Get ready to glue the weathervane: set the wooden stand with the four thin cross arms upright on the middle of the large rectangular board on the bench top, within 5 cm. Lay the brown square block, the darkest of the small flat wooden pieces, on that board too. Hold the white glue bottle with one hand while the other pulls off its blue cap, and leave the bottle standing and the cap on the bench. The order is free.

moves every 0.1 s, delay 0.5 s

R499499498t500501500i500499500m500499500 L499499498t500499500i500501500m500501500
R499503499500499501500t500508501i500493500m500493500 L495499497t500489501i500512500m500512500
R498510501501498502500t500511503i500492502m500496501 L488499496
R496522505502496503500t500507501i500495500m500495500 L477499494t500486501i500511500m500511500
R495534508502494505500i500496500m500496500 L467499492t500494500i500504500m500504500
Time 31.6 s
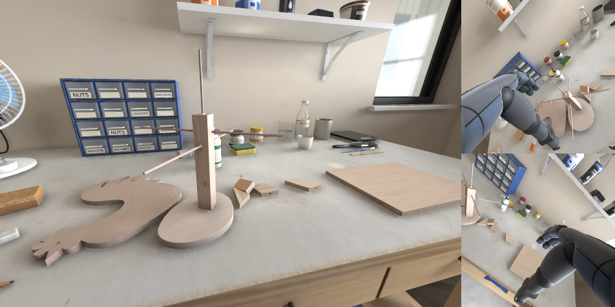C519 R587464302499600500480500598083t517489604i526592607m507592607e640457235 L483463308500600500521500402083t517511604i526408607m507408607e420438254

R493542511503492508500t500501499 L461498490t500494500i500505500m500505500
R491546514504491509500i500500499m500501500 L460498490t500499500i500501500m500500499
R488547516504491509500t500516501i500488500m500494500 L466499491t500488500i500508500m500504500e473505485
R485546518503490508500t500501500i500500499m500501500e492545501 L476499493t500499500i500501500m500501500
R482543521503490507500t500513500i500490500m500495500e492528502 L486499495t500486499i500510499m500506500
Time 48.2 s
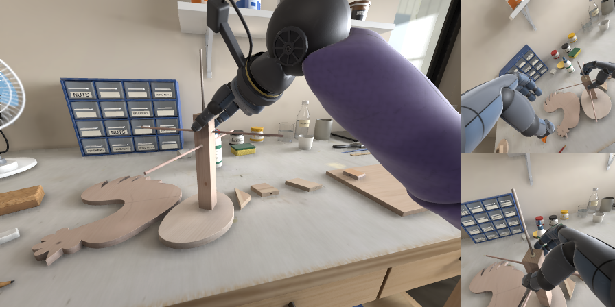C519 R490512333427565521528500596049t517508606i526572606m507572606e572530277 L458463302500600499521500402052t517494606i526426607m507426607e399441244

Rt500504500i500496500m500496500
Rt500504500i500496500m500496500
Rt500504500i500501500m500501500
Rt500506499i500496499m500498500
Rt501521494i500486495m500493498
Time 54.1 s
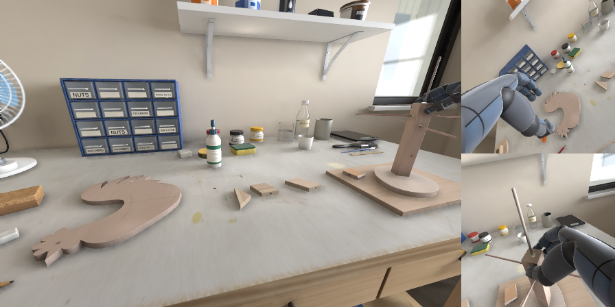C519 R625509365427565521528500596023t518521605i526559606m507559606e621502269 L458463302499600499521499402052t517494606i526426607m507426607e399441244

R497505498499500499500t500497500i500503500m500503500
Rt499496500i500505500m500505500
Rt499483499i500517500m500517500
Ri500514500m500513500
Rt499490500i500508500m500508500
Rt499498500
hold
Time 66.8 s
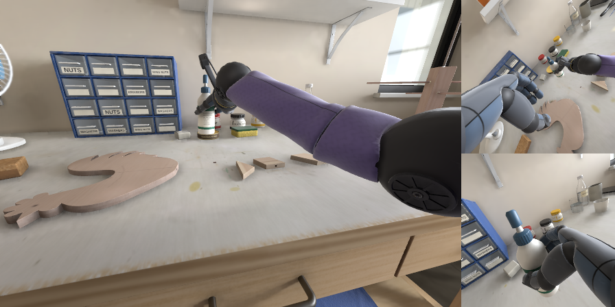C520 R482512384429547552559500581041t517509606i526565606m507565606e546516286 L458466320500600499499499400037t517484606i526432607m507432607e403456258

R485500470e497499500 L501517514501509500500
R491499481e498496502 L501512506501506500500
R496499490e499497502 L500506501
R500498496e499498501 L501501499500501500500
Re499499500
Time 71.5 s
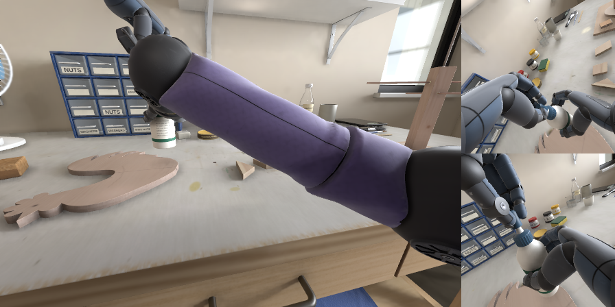C520 R463513350430547553560499580041t516508606i526564606m507564606e545522281 L463491348500600500460500408004t518471605i526451606m507451606e415471267

hold
hold
Rt501531493m500489497 L501497498
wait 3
L501496498
L501495498
L501492498
L501488498t502472486i500520488m500511495
L501485499t503469483i500522486m500512494
R501503499499500500500 L501482499t504466480i500524484m500514493
L501482498
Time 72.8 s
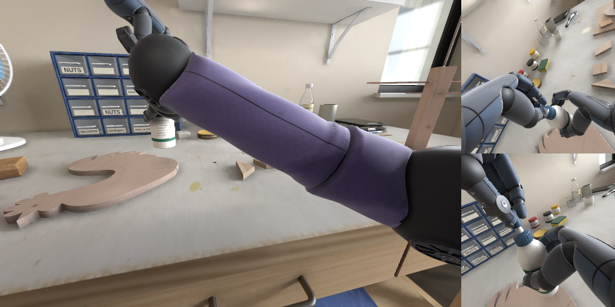C520 R463513350430547553560499580041t517508606i526564606m507564606e545522282 L463490348500600500460500408003t518470605i526452606m507452606e415470267

R501497499 L501486498t502472485i500521487m500511494
L501488498t501477489i500517490m500509495
L500491498
hold
hold
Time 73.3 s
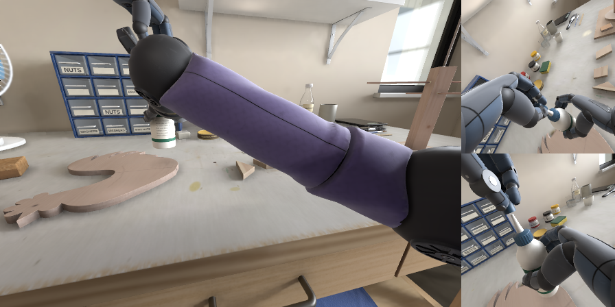C520 R463513350430547553560500580041t517508606i526564606m507564606e545522281 L463485348500600500460500408002t519469604i526452606m507451606e417467268

L501499499
hold
hold
R504498506
R509499515 L501498498
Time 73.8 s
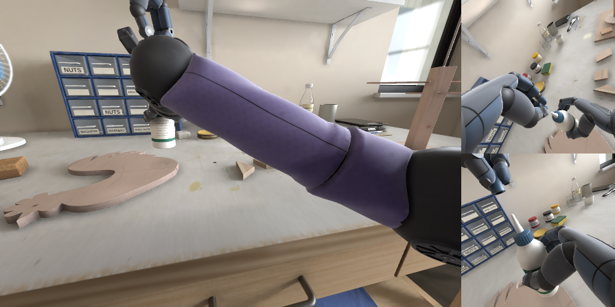C520 R463513350430547553560500580041t517508606i526564606m507564606e545522281 L463480348500600500460500408003t519469604i526451606m507451606e419464268

R516500527
R521500537500499500500e512489511 L501497498
R524500544e512485513
R525500546e508483512
R525500547500499500500e504481511 L502503494500502500500
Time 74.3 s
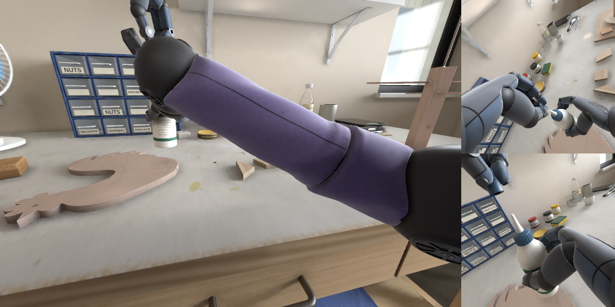C520 R465513352430547553560500580041t517508606i526564606m507564606e545522282 L463480348500600500460500408003t519469604i526451606m507451606e419464268

R525501546e500479511 L505511488500504500500
R523506541e496480509 L508524480500506500500e482517497
R520510535 L510533474500509500500
R513515524501499499500 L511539471500511500500t501475488i500519489m500511495
R507519513 L513541469500511500500t502471485i500521487m500512494
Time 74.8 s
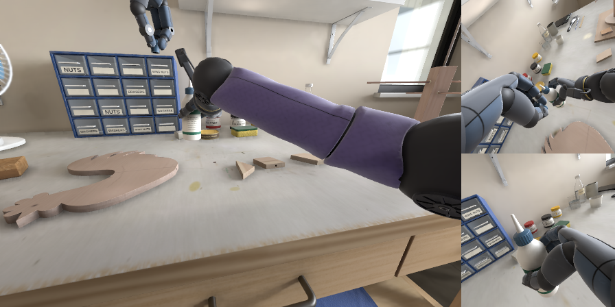C520 R476514375429547552559500581041t517508606i526564606m507564606e551516287 L463479348500600500460500408003t519469604i526451606m507451606e419464268

R503517504500500500500 L513542469500511500500t502472486
R502512499 L513542469500511500500t501476489i500518490m500510495
R501507497 L513542469500511500500
R501503497 L513542470499511500500e490524491
R501502498 L511541473499511500500
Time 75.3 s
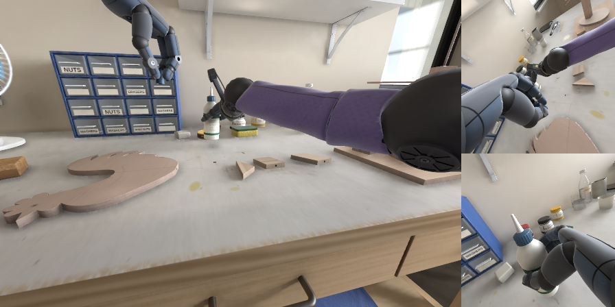C520 R487520394428547551558500582041t517508606i526564606m507564606e549507291 L469496336500600500446500416002t519469604i526451606m507451606e409474265

L510539478500510500500
L507535485500508500500
L504530491500506500500
L502523496500504500500
L501516498500502500500
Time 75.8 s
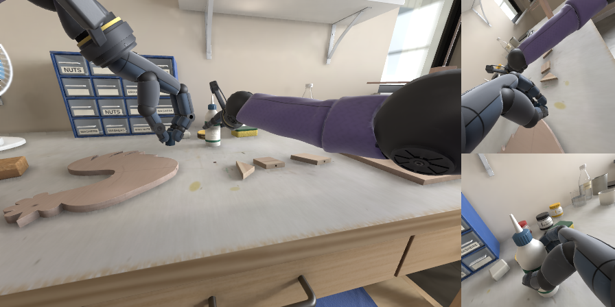C520 R487525395428547551558499582041t517508606i526564606m507564606e547507290 L475520319500600500430500429003t519469605i526451606m507451606e401490260

L500508499500501500500
Rt498531493m500490498 L500504500
hold
hold
hold
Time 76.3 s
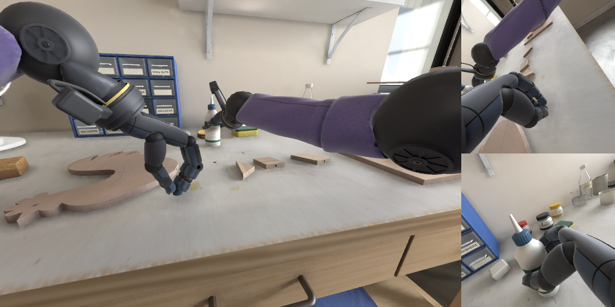C520 R487525395428547551558499582041t517508606i526564606m507564606e547507290 L478537313500600500421500438003t519469605i526451606m507451606e399500257

hold
hold
L500499500
hold
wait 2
L501501499
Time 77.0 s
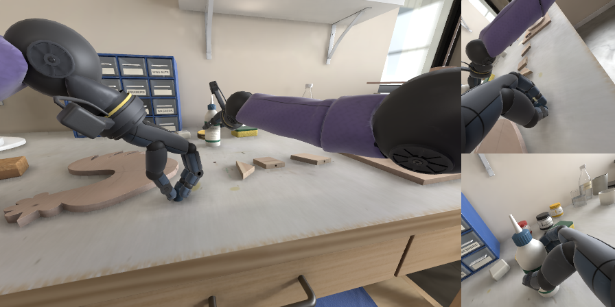C520 R487525395428547551558499581041t517508606i526564606m507564606e547507290 L478539313500600500421500439003t519469605i526451606m507451606e399502256

L501503499
R501498498500500500500 L500499499t502473486i500520488m500511494
Lt502471485i500521488
hold
hold
hold
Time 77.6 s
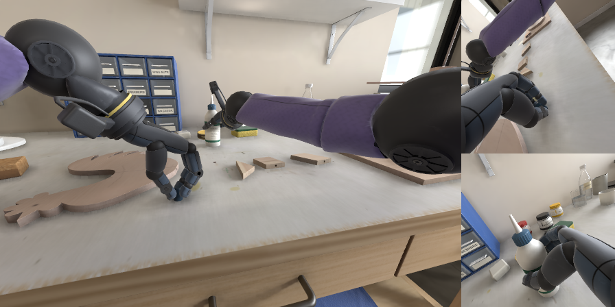C520 R487525395428547551558499581041t517508606i526564606m507564606e547507290 L478539314500600500421500439003t519469605i526451606m507451606e400502257

hold
R501499498t499526495i500481493m500491498 Lt502472486
Rt499511499i500492498m500496499 Lt501478490i500515491m500507496
Rt500499500i500501500m500501500 Lt498495498i500500498m500496500
Rt500498500i500503500m500503500 L501498499t497511501i500487500m500488500
Rt500497500i500505500m500505500 Lt497515501i500485500m500487500
Rt500490500i500514500m500516500 Lt498516501i500486500m500487500
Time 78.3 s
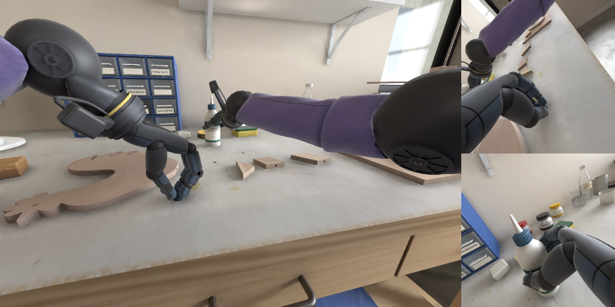C520 R487525395428547551558499581041t516508606i526564607m507565607e547507290 L478539314500600500421500439002t519469605i526452606m507452606e400502256

Rt500485499i500517500m500520500 Lt500508500i500494500m500494500
Rt500491500m500514500 Lt500502500i500499500m500499500
Rt500498500
Rt500503501
hold
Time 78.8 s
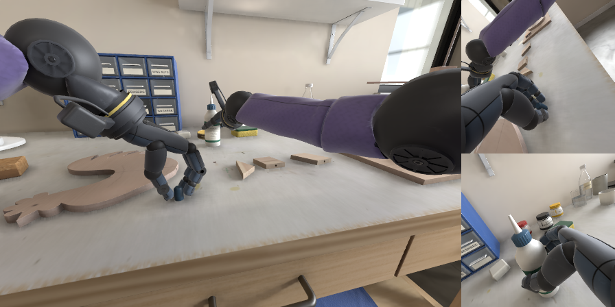C520 R487525395428547551558499581048t517504605i526568607m507568607e547507290 L478539314500600500421500438020t517476605i526441606m507441606e400502256

hold
L500497499
L500495499
R502497497 L500493499
R507494494 L500488498
R513491490 L500482498
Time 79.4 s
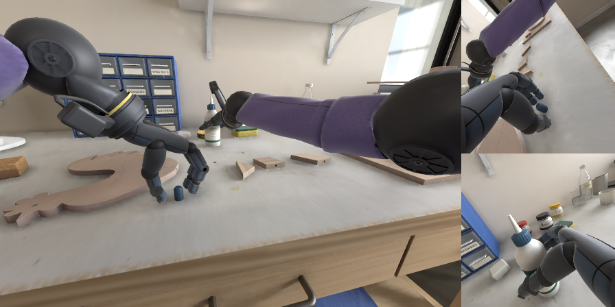C520 R487525395428547551558499581075t516494606i526585607m507585607e547507290 L478539314500600500421500438032t517484605i526436606m507436606e400502256

R521486485 L499474497
R527481481 L498467496
R528480479 L496463494
R527481479 L493464493
R521485484 L493471493
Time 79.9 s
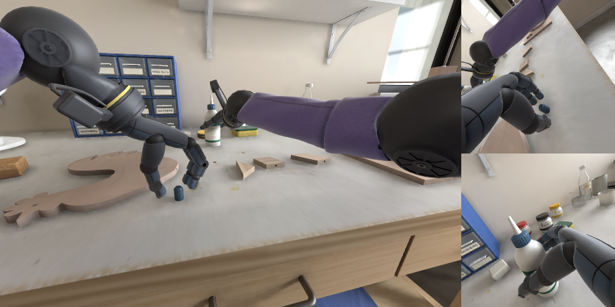C520 R488524394428547551558499581074t517495606i526585607m507585607e549509290 L478536314500600500421500438032t517484606i526436606m507436606e399500257

R514490489e517500499 L495481494
R507494494 L496489497
hold
hold
hold
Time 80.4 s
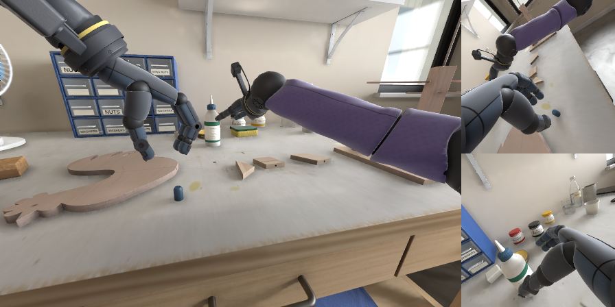C520 R501516385428547551558499581074t517495606i526585607m507585607e568517288 L475519312500600500421500438032t517484606i526436606m507436606e397492258

hold
hold
hold
hold
hold
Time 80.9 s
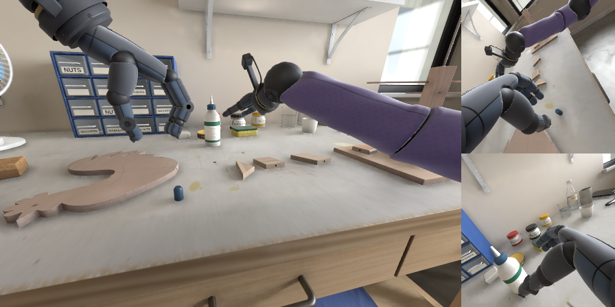C520 R505514382428547551558500581074t517495606i526585607m507585607e573517288 L474514311500600500421500438032t517484606i526436606m507436606e396490257

hold
hold
R500498498
hold
R500498499
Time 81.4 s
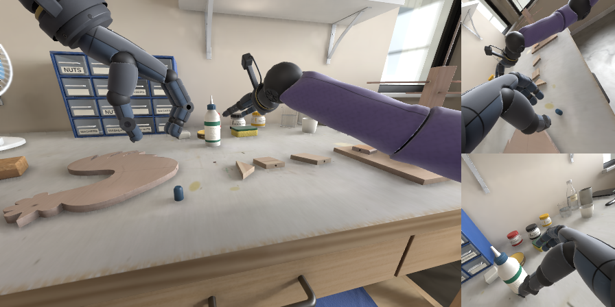C520 R505514382428547551558500582074t517495606i526585607m507585607e573517288 L474514311500600500421500438032t517484606i526436606m507436606e396490257

done
